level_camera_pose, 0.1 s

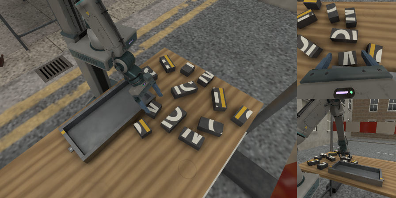R 9 610 391, 51 79 -34, -56 0 -83, 95. Base. Camera 698, -2 83 56, 100 2 0
R502653348551579466444500417095 B500500500

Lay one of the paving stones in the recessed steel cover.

R502656348554578467447500415095
